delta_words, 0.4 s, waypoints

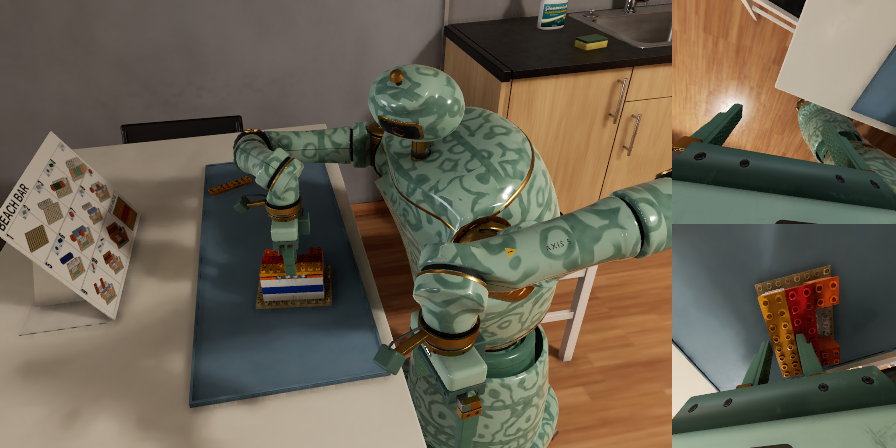R -124 690 880, 1 100 0, -2 0 100, 35. L 109 599 458, 0 100 0, -29 0 96, 110. Base. Camera 792, -3 56 83, 100 5 0

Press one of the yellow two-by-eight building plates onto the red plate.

R left 2 up 7 L right 0 B500500500
